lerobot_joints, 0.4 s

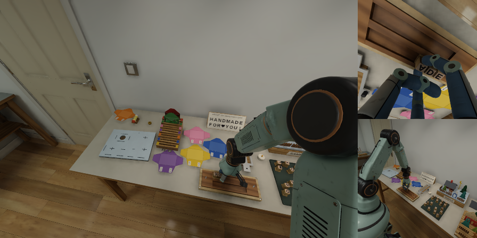R joints -8 28 123 -8 22 -74, 381 51 53, 0 -3 -100, 0 100 -3, 27, tips 0 29 102, 15 9 147, -15 9 147. Torso joints 283. Base. Head 11 44. Camera 52 225 737, 70 14 -70, 19 -98 0
{"j1.pos": -8.4, "j2.pos": 27.9, "j3.pos": 123.5, "j4.pos": -8.1, "j5.pos": 21.6, "j6.pos": -74.0, "grip.pos": 19, "thumb_x.pos": 0.0, "thumb_y.pos": 28.9, "thumb_z.pos": 101.8, "index_x.pos": 15.2, "index_y.pos": 9.2, "index_z.pos": 147.1, "middle_x.pos": -14.5, "middle_y.pos": 9.4, "middle_z.pos": 147.2, "t1.pos": 282.6, "forward.pos": 0.0, "left.pos": 0.0, "turn_left.pos": 0.0, "pan.pos": 10.9, "tilt.pos": 44.5}

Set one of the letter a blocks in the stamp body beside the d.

{"j1.pos": -8.4, "j2.pos": 27.9, "j3.pos": 123.5, "j4.pos": -8.1, "j5.pos": 21.6, "j6.pos": -74.0, "grip.pos": 22, "thumb_x.pos": 0.0, "thumb_y.pos": 28.8, "thumb_z.pos": 101.8, "index_x.pos": 18.2, "index_y.pos": 11.2, "index_z.pos": 147.1, "middle_x.pos": -17.5, "middle_y.pos": 11.4, "middle_z.pos": 147.2, "t1.pos": 282.6, "forward.pos": -0.2, "left.pos": -0.1, "turn_left.pos": 0.0, "pan.pos": 10.9, "tilt.pos": 44.5}
